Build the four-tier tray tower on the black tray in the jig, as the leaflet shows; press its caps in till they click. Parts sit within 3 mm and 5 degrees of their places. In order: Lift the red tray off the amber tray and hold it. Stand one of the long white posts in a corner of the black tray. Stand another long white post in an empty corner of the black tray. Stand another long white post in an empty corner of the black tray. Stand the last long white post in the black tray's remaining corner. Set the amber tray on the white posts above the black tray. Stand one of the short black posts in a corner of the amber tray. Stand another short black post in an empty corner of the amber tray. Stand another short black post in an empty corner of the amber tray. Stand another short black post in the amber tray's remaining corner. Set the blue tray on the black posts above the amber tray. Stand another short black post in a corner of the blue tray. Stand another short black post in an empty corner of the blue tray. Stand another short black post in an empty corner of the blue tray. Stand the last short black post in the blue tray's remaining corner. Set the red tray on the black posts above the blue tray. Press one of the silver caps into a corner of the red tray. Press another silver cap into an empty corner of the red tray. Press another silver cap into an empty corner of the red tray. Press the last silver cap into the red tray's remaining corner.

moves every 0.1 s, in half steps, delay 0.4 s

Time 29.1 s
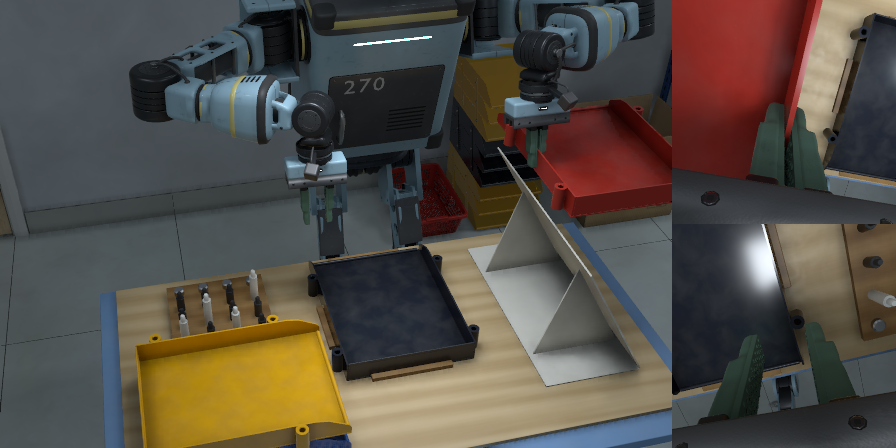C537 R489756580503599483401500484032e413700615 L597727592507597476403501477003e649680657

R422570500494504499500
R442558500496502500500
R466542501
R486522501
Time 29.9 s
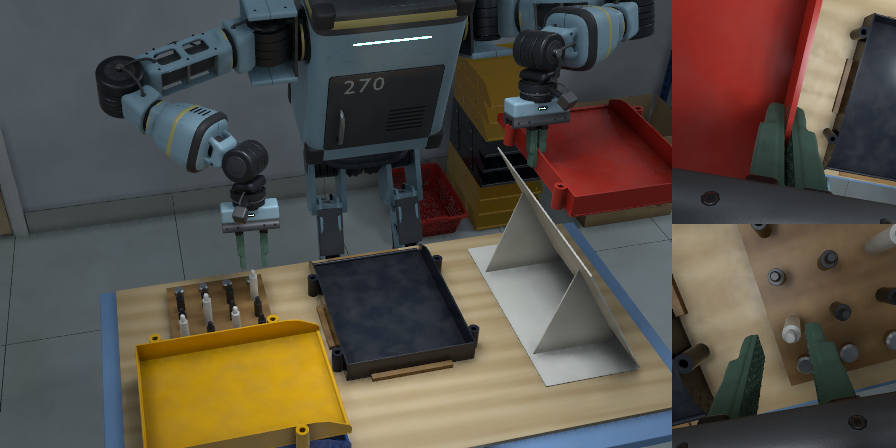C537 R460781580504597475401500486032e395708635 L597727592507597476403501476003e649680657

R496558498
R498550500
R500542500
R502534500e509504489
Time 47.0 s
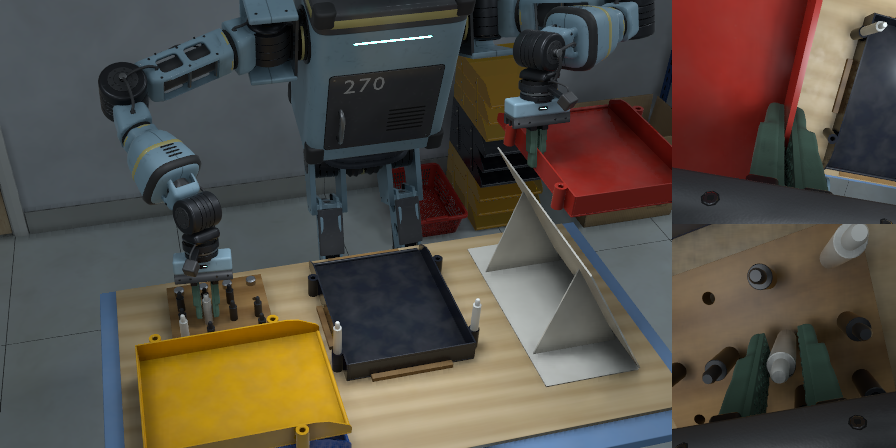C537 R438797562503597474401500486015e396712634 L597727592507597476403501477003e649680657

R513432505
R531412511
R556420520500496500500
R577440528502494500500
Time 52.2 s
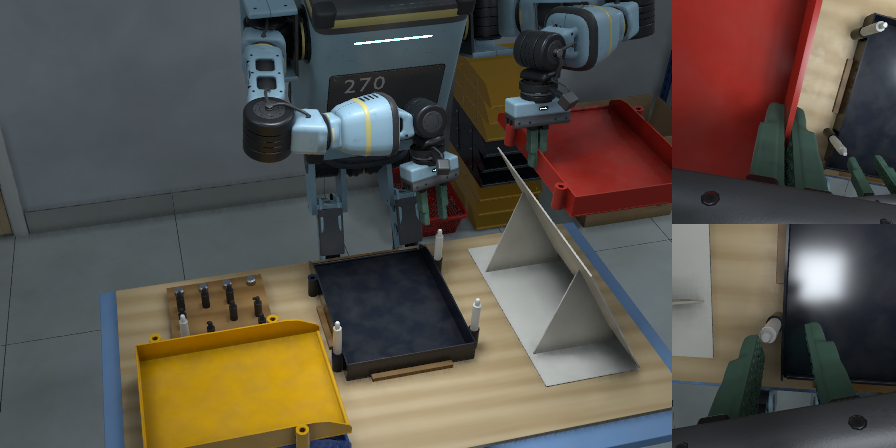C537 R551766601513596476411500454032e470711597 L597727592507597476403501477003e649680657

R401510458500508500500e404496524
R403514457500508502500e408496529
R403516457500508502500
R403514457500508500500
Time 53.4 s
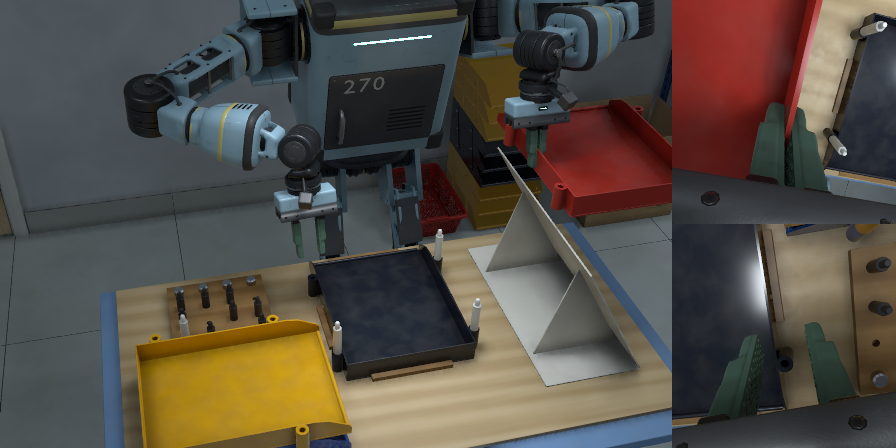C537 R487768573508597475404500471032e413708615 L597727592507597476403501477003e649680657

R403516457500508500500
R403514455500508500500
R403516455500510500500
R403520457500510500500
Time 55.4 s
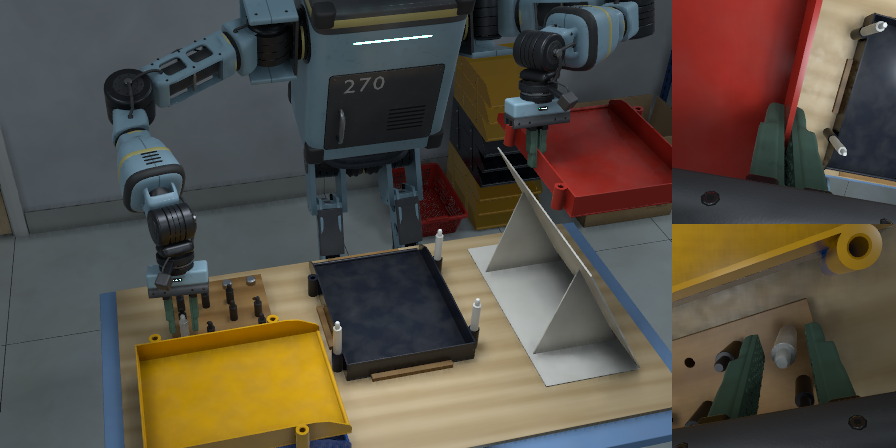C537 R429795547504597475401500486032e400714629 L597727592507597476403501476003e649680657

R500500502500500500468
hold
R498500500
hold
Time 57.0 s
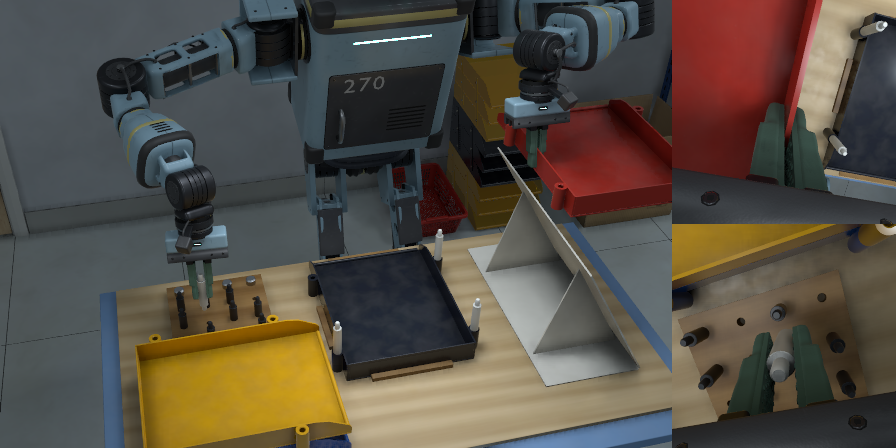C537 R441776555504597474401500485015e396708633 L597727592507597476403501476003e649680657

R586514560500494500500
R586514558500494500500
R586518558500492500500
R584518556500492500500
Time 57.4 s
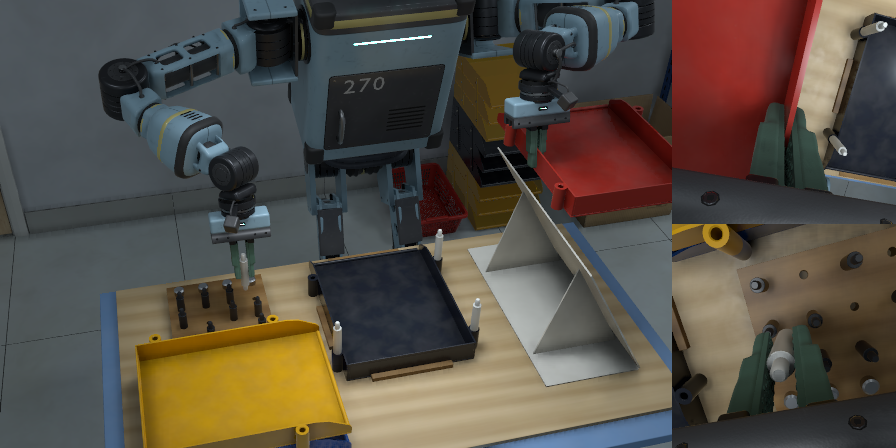C537 R460776568505597475402500480015e398708631 L597727592507597476403501476003e649680657

R578522555e544514459
R556524541502498498500
R534522523
R515516511
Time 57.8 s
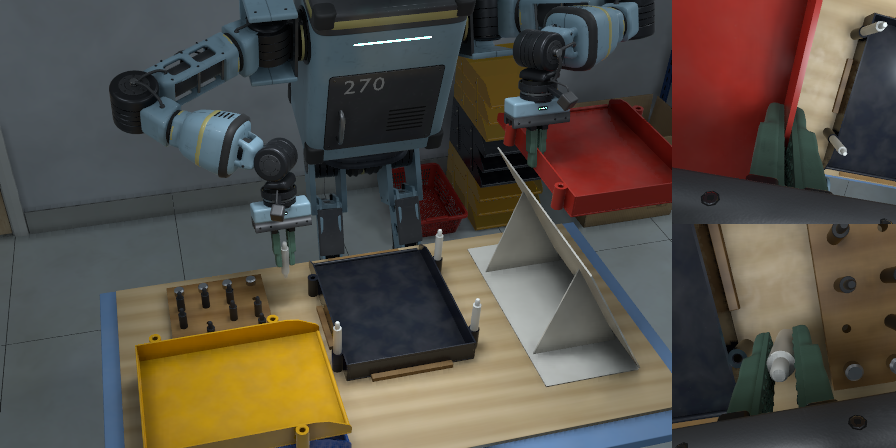C537 R479779581506597475403499475015e404711624 L597727592507597476403501476003e649680657

hold
hold
hold
R498508502498500500500
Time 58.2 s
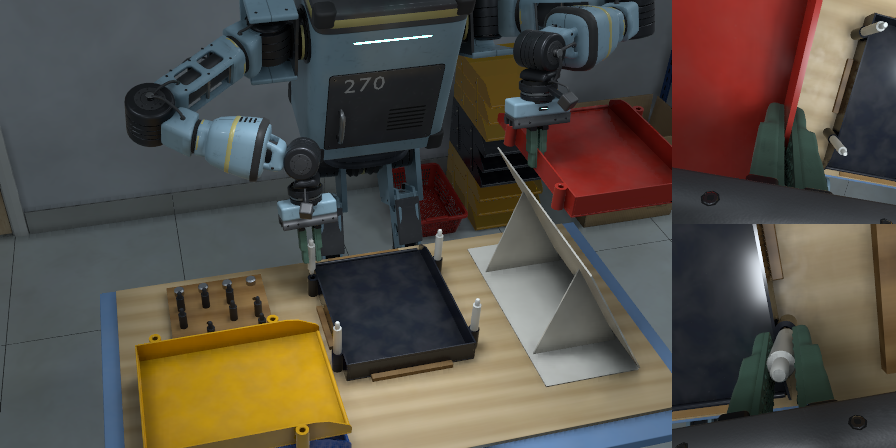C537 R490784588507597476404500473015e411714617 L597727592507597476403501476003e649680657

R498516502
R500518500
R500518498
R500518500
R500518502
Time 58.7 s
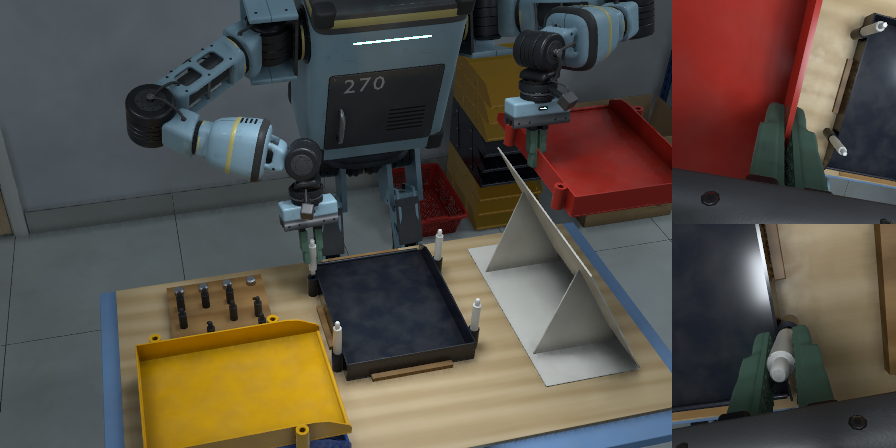C537 R490784588507597475404500473015e412715617 L597727592507597476403501477003e649680657

hold
hold
hold
R500502500500500500517
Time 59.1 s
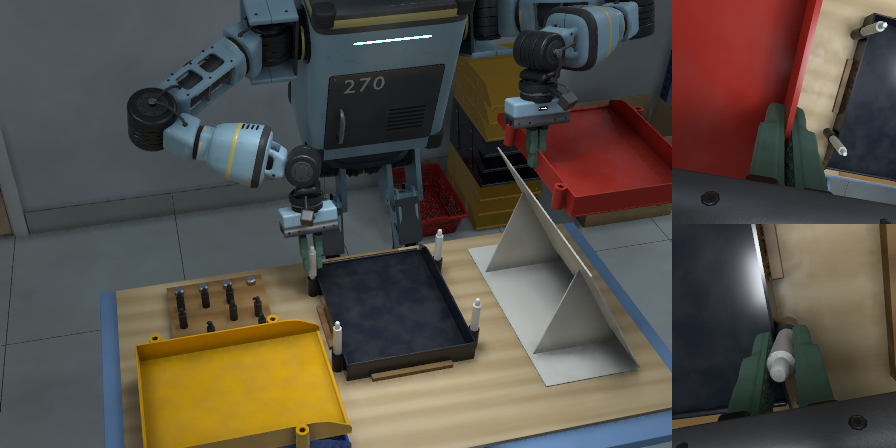C537 R490789588507596475404500473015e412717617 L597727592507597476403501476003e649680657

hold
hold
hold
R498488500
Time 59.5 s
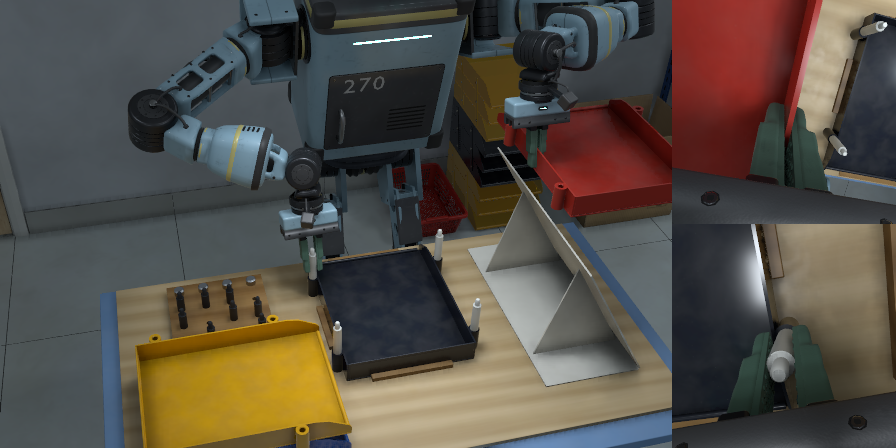C537 R490790588507596475404500473015e412717617 L597727592507597476403501476003e649680657

R498470500
R500444498
R500416496
R495410490500504502500
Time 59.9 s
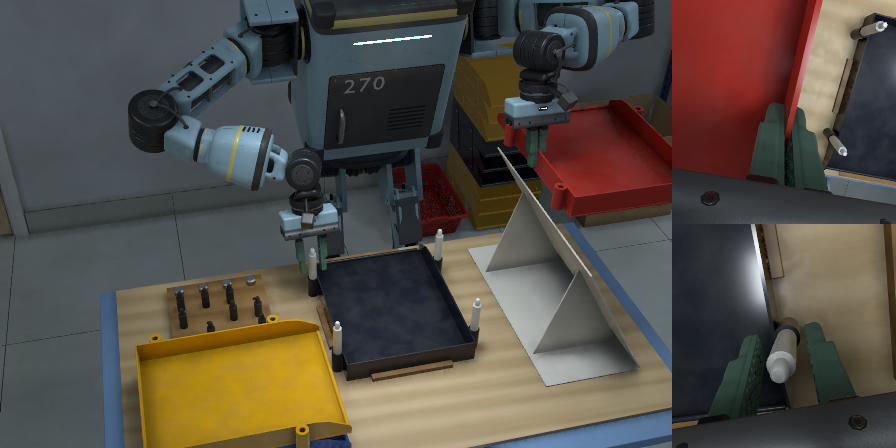C537 R490790588507596475404500473032e412718617 L597727592507597476403501476003e649680657

R488428481500512502500
R485454475500522500500
R485474473500528500500
R483490472502532500500e505488493
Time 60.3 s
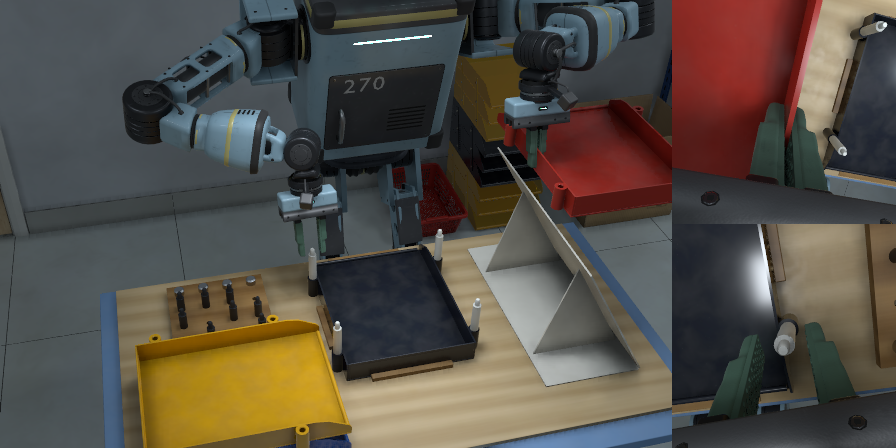C537 R490775588507596474404500473032e411713617 L597727592507597476403501477003e649680657

R481498468500536500500
R480502466500536500500
R478504464500536500500
R476506462500536500500
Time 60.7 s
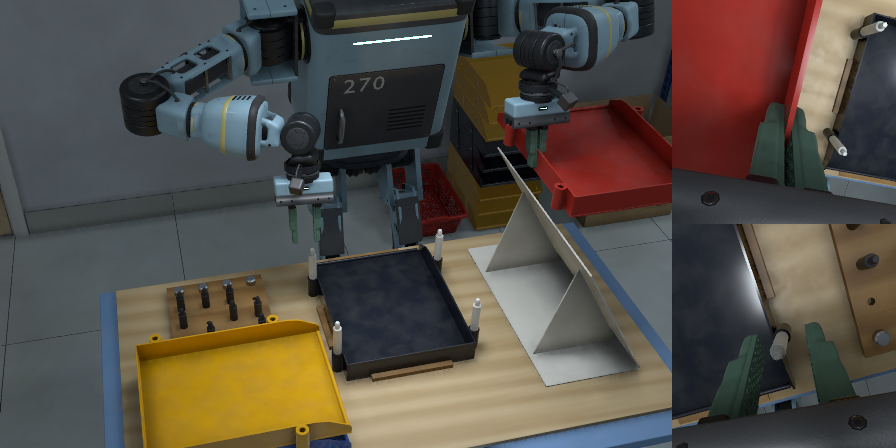C537 R487766582502597474400500490032e410708617 L597727592507597476403501476003e649680657

R478506462500536500500
R480506464500538500500
R478506464498538500500
R476506464498536500500
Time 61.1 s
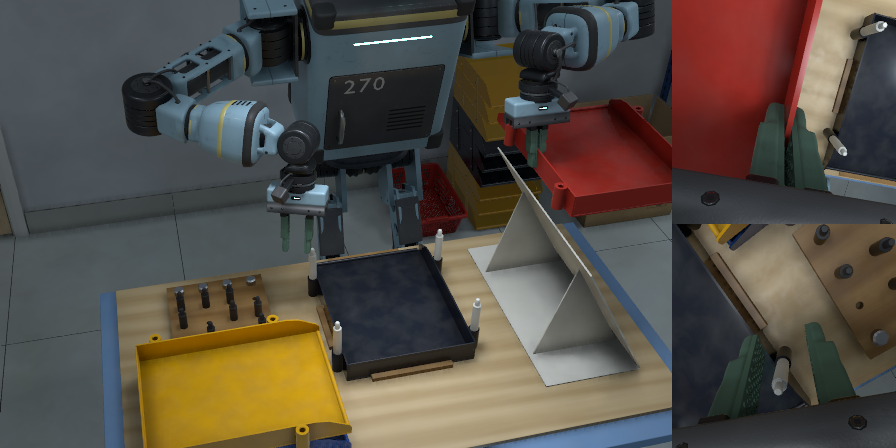C537 R481767574494597475402500522032e412708615 L597727592507597476403501476003e649680657

R478506464500536500500
R480506464500536500500
R478506464500536500500
R478506464500536500500
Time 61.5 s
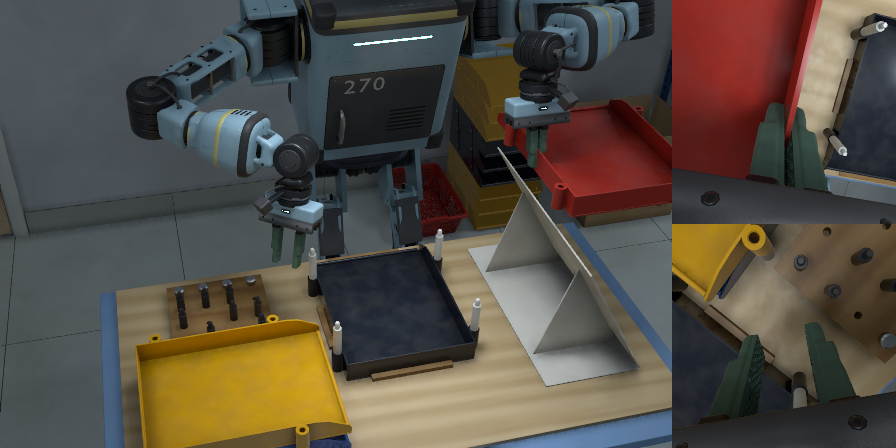C537 R477768566488597477411500545032e414708614 L597727592507597476403501476003e649680657

R478506464500536500500
R478506464498536500500
R480506464498536500500
R480506464500536500500
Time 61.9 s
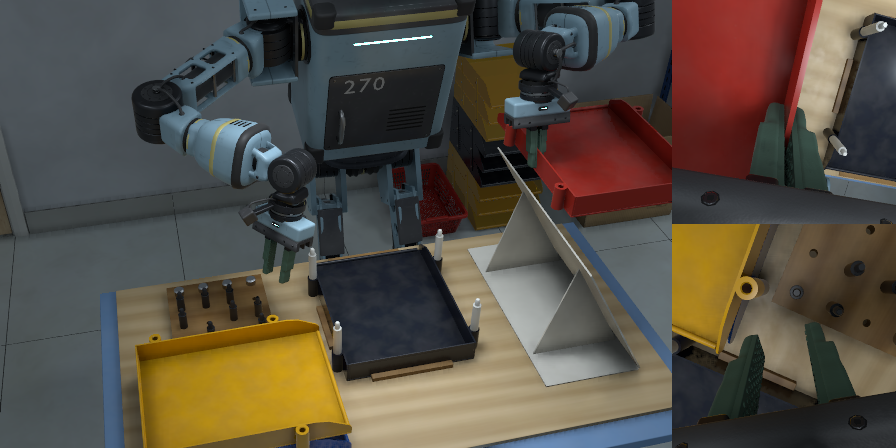C537 R472770558482597482429500571032e418710611 L597727592507597476403501476003e649680657

R480506466500536500500
R481506470500536500500
R483508476500536500500
R486514477498528500500
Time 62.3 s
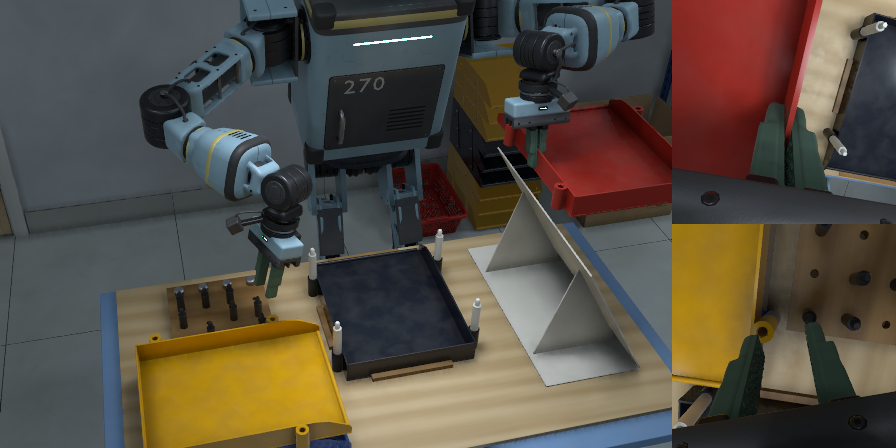C537 R468771551478597487448500586032e421711609 L597727592507597476403501476003e649680657

R490522479498514500500
R492520485
R497510494500502502500
R498502500e504494498
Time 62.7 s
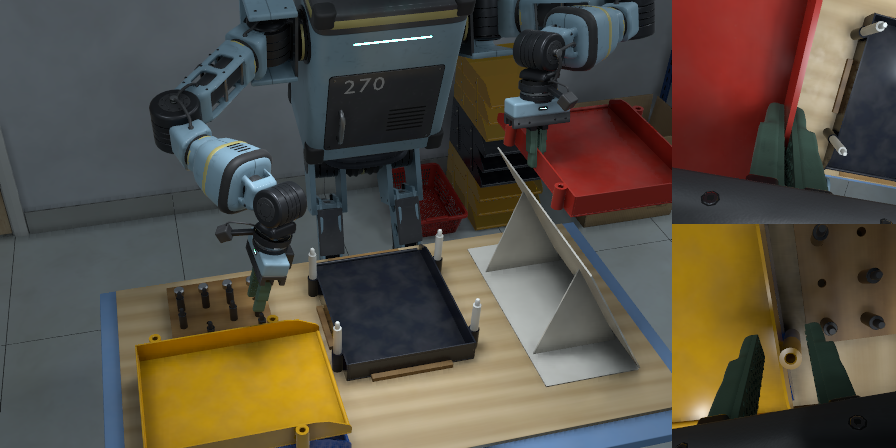C537 R464773544475597494474500596032e426712606 L597727592507597476403501476003e649680657

R500500502500500500500
R500500500
hold
R492504499
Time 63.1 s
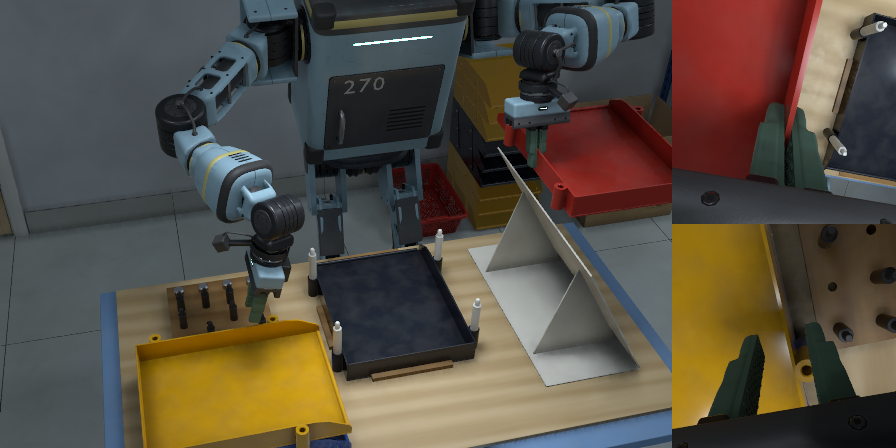C537 R463776542474597495478500598032e429713605 L597727592507597476403501477003e649680657

R481508496
R463520492
R444534485
R442546486
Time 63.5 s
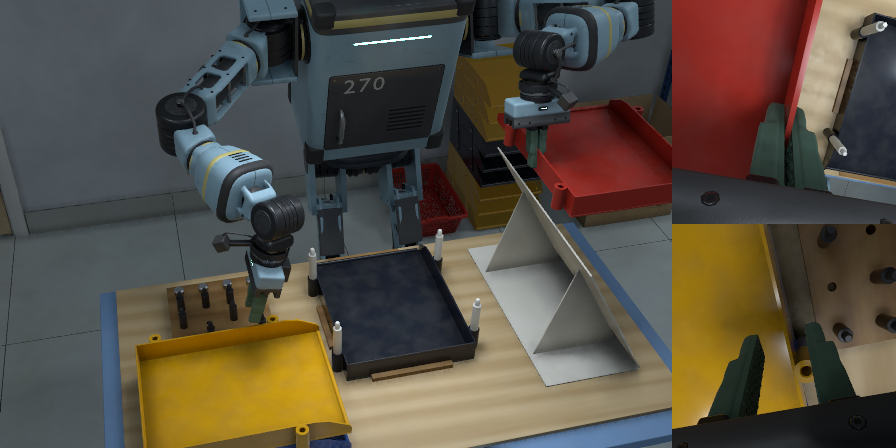C537 R463777542475597494478500597032e429713605 L597727592507597476403501476003e649680657

R455552488
R471550493
R488540497
R498526500
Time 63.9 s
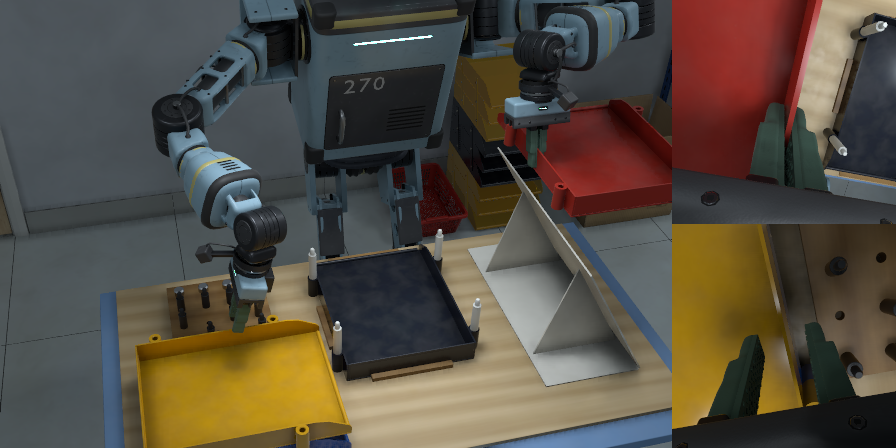C537 R452784539475597495478500597032e426715607 L597727592507597476403501476003e649680657

R500510500
R500502500
hold
R500500500500498500468
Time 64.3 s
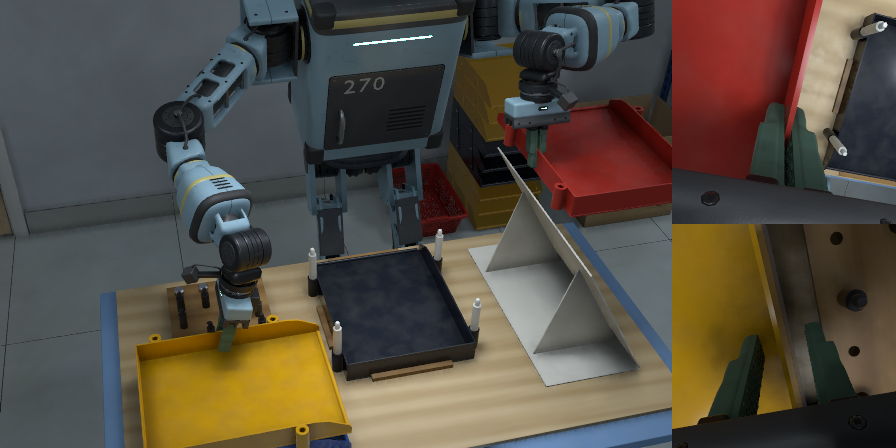C537 R448792538475597495478500597032e427719607 L597727592507597476403501476003e649680657

hold
hold
hold
hold
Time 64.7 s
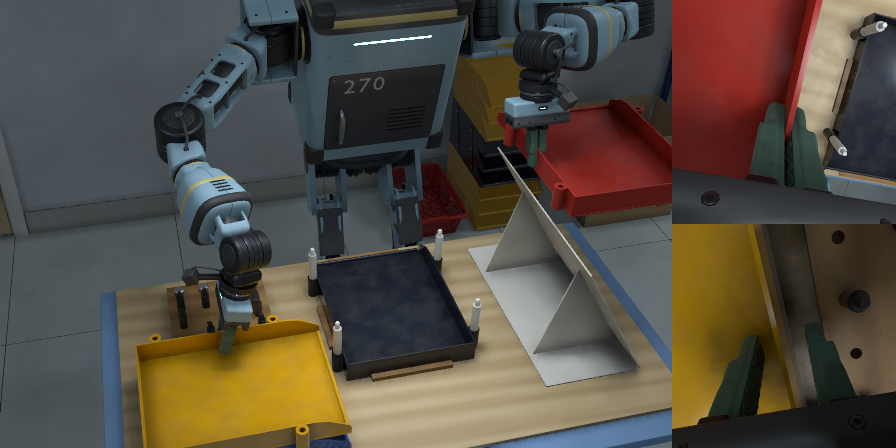C537 R448793538475597494477500597029e427719607 L597727592507597476403501476003e649680657

hold
R500490500
R500472502
R502442502
R506410501
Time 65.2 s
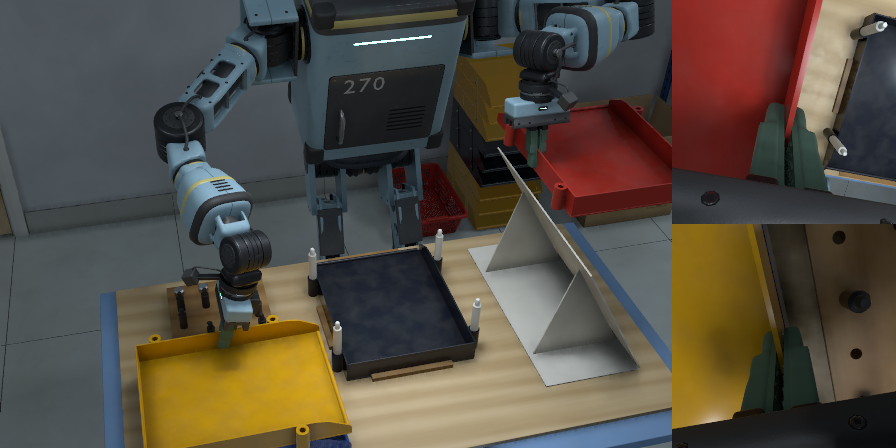C537 R448793538475597494477500597003e427719607 L597727592507597476403501477003e649680657

R513400507496498498500
R521408512496494498500
R525428514498484498500
R527450513498472500500
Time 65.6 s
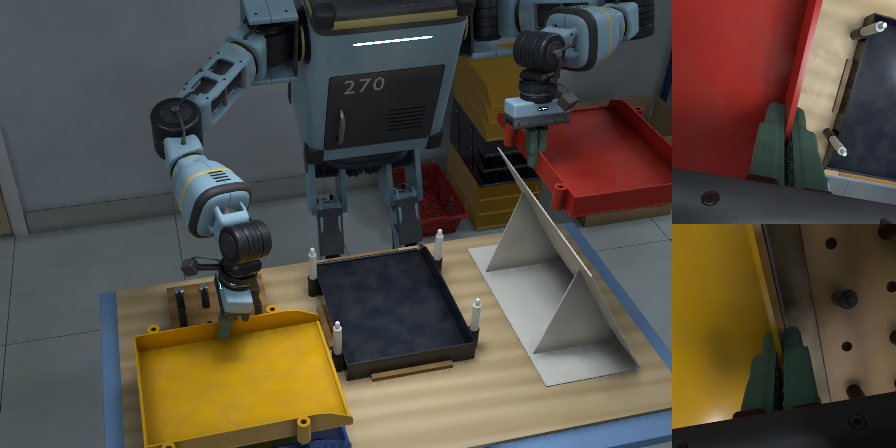C537 R449784539474597496477498597003e426717607 L597727592507597476403501477003e649680657

R527470513498466500500
R528480515498466498500
R532486517498466498500
R536494518498466498500
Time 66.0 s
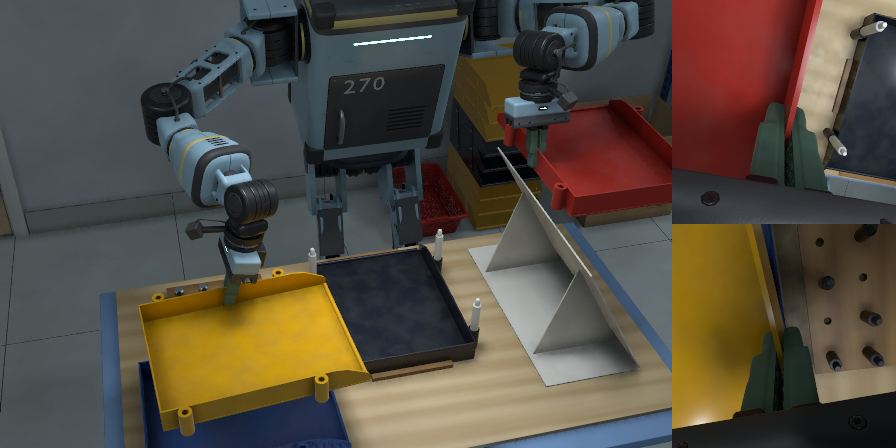C537 R453767541476597493468499595003e422709609 L597727592507597476403501477003e649680657

R538500520498466498500
R538504520498464498500e492496505
R538504520498464498500e494496503
R540504522498466498500e496500502
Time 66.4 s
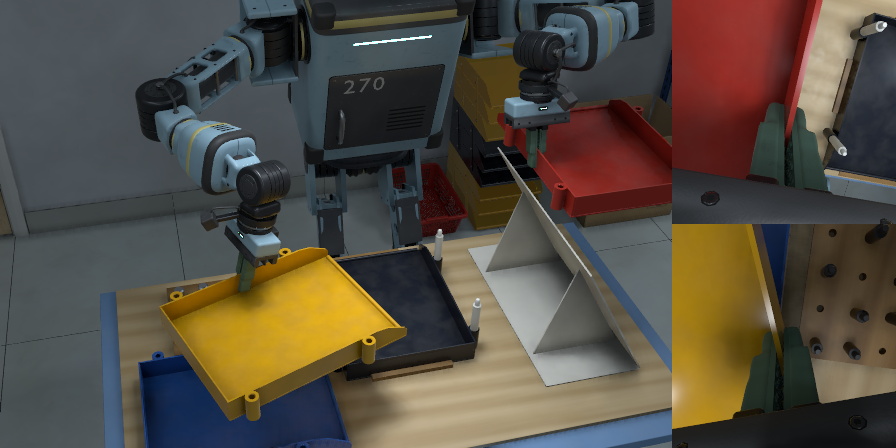C537 R460763545478597486443499582003e420707610 L597727592507597476403501477003e649680657

R541504524498466498500e498502502
R542502522498464498500e498500502
R540506522500466498500
R540506522500466498500
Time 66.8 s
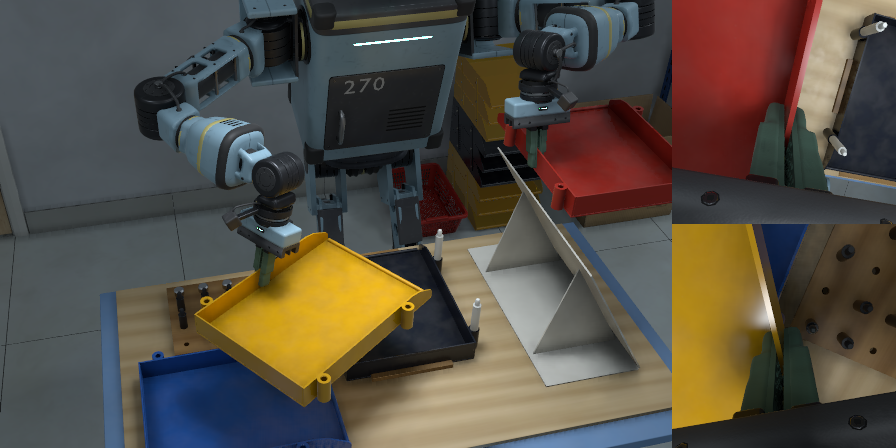C537 R468764549483597481423499564003e419707610 L597727592507597476403501476003e649680657

R540504522498466496500
R541504524498466496500
R541504524500466496500
R540502522500464496500
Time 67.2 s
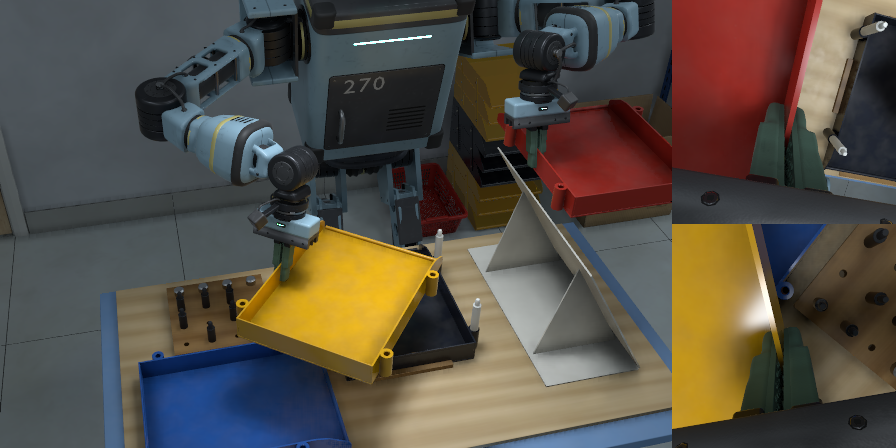C537 R477765554488597477409498541003e419707610 L597727592507597476403501476003e649680657

R538504520500466496500
R534504521500466496500
R532504519500466498500
R528504515500466496500
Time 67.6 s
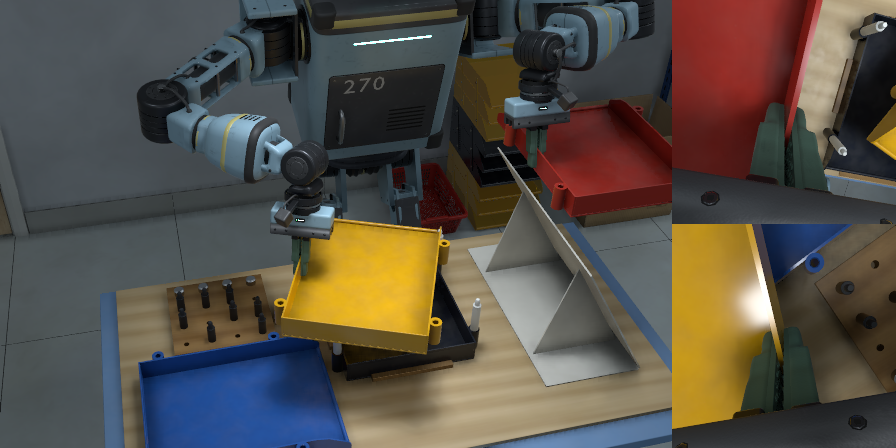C537 R487767560497597474401499511003e420708610 L597727592507597476403501476003e649680657

R526510516500474496500
R524518516500488496500
R519516512
R511506505
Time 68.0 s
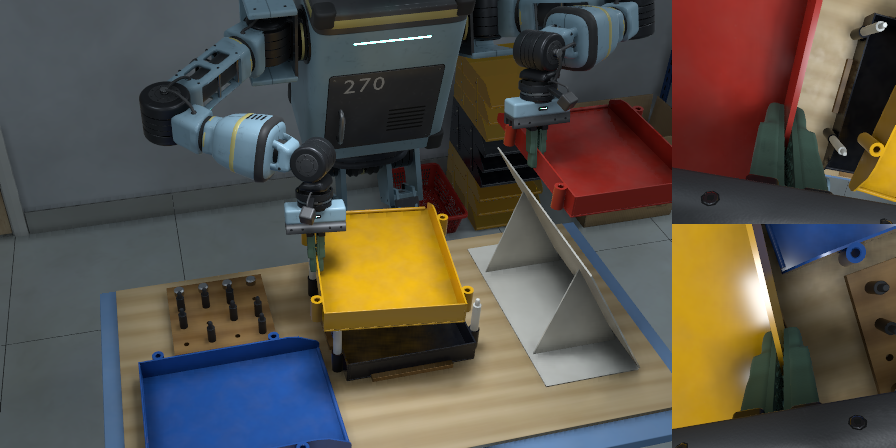C537 R494768563503597474401499487003e421709609 L597727592507597476403501477003e649680657

hold
R500498502502498498500
hold
hold
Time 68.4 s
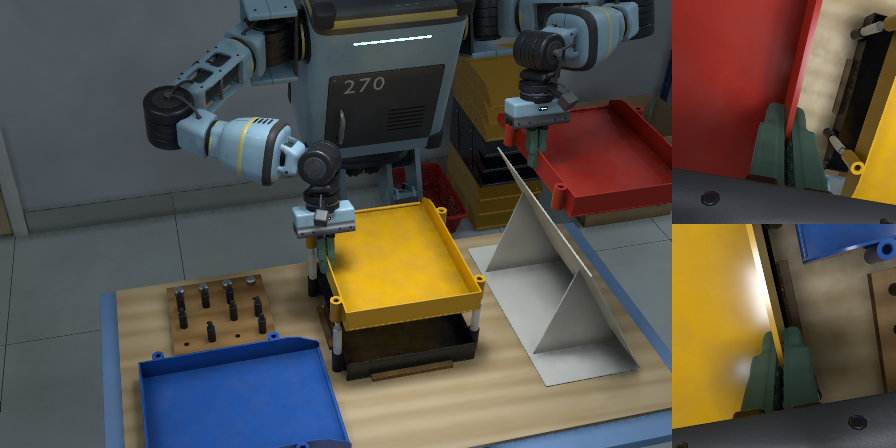C537 R498771566506596474402500479003e423711608 L597727592507597476403501476003e649680657

R500506500
R500512502
R500516502
R500516502
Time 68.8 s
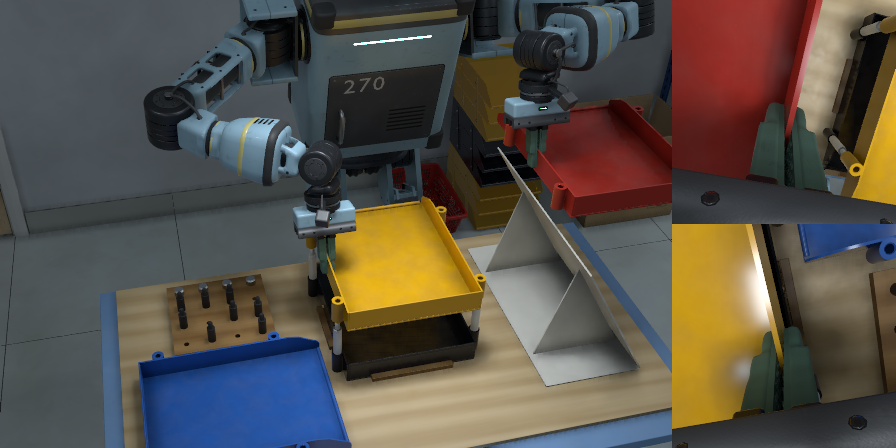C537 R498772566505597475403500478003e423711608 L597727592507597476403501477003e649680657

R500516500
R500514500
hold
hold
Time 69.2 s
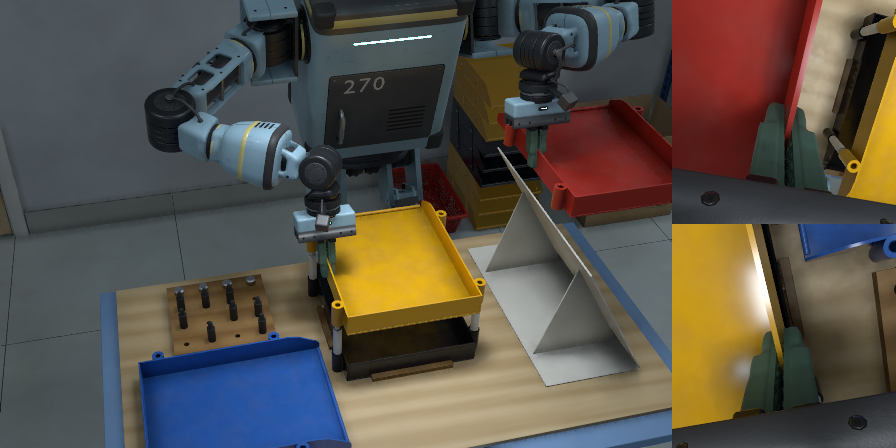C537 R498775566506597475402500478003e423712608 L597727592507597476403501476003e649680657

R500500502
hold
R500502502500500500527
hold
